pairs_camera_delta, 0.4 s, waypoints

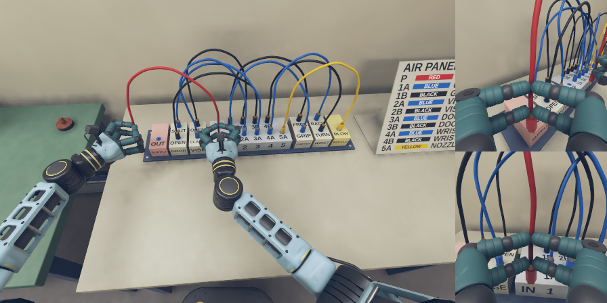R -27 -74 661, -12 -78 62, 99 -13 4, 0, tips 19 -7 109, 19 8 109, -19 9 109, -19 -9 109. L -258 -69 657, 62 -60 51, 79 48 -39, 0, tips 19 7 109, 19 -8 108, -19 -9 109, -19 9 109. Base. Head 0 54. Camera 644, 0 -58 -81

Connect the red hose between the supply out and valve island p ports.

R: position x=-7 y=-41 z=+43 rotation rx=-0.1 ry=+0.1 rz=+0.6 grip=+1 thumb thumb_x=+0 thumb_y=+6 thumb_z=-4 index index_x=+0 index_y=-10 index_z=-7 middle middle_x=+0 middle_y=-10 middle_z=-7 ring ring_x=+0 ring_y=+10 ring_z=-7 | L: position x=+34 y=-32 z=+37 rotation rx=+0.8 ry=-0.3 rz=-2.3 thumb thumb_x=+0 thumb_y=-6 thumb_z=-4 index index_x=+0 index_y=+10 index_z=-7 middle middle_x=+0 middle_y=+10 middle_z=-7 ring ring_x=+0 ring_y=-10 ring_z=-7 | base forward=+0 left=+0 turn_left=+0.0
